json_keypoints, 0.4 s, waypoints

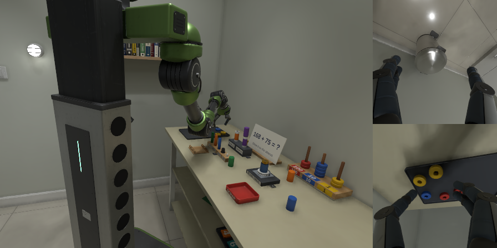R 779 -149 878, 26 23 -94, -70 71 -2, 71, tips 0 -45 146, 12 44 147, -12 43 147. L 442 585 642, -15 25 -96, -95 23 21, 126, tips 0 75 145, 12 -74 147, -12 -74 147. Base. Camera -537 -591 1292, 84 46 -30, 49 -87 5
{"right": {"points": [748.3, -177.2, 990.9, 811.0, -181.9, 879.0, 747.2, -117.1, 877.5], "thumb": [0.0, -44.6, 145.8], "index": [11.5, 43.7, 146.7], "middle": [-11.5, 43.4, 147.1]}, "left": {"points": [460.3, 554.2, 757.1, 372.7, 601.7, 657.9, 511.5, 567.9, 627.0], "thumb": [0.0, 75.2, 145.4], "index": [11.5, -74.1, 146.5], "middle": [-11.5, -74.1, 146.5]}, "base": [0.0, 0.0, 0.000]}

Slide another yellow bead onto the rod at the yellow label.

{"right": {"points": [761.4, -169.4, 967.7, 813.9, -175.1, 850.7, 749.4, -110.7, 854.1], "thumb": [0.0, -44.8, 145.8], "index": [11.5, 43.5, 146.7], "middle": [-11.5, 43.8, 147.1]}, "left": {"points": [460.1, 554.1, 757.3, 372.6, 601.5, 658.2, 511.3, 567.8, 627.2]}}
